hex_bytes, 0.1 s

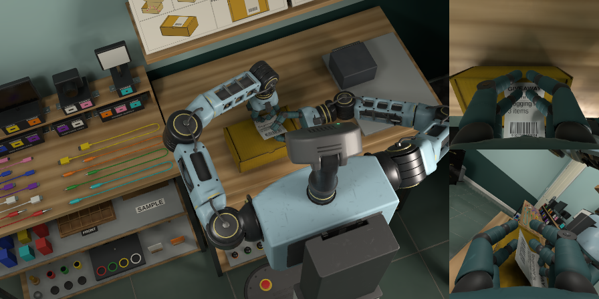R 40 1553 874, -94 7 -34, -31 -60 74, 17, tips 18 -16 131, 19 16 131, -19 16 131, -19 -16 130. L 0 1593 967, -2 100 6, 94 0 34, 5, tips 19 10 131, 19 -11 131, -19 -10 131, -19 10 131. Base. Camera 2504, -7 88 47, 100 8 0

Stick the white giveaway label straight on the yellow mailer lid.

8287BF7EC800800800DA0800800800800800800800800800800800800800800800800800800F5C800800800800800800800800800800800800800800800
